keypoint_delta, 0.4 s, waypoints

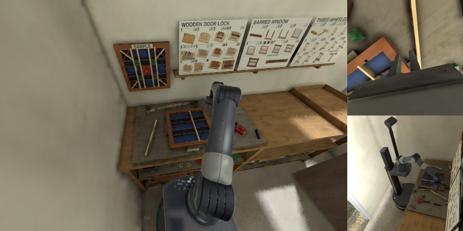R 305 679 686, 3 100 6, 99 -2 -14, 22. Base. Head -8 48. Camera 769, 0 74 67, 100 0 0

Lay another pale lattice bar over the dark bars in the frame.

R550504531502496529501498521 B500500500
